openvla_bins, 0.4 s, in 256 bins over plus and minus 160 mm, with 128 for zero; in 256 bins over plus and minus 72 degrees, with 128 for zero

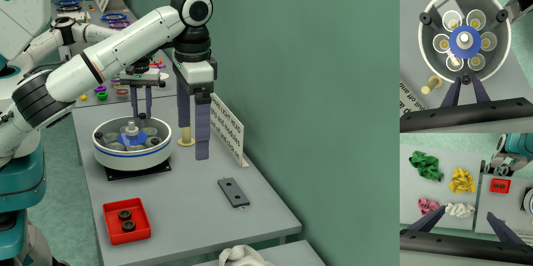R -15 7 972, 0 88 47, -27 -45 85, 128. L -202 -65 1708, -1 88 47, -100 -5 9, 35. Camera 866, 0 -88 -47

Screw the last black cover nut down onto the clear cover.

128 128 128 128 128 128 255 129 128 128 128 53 88 69
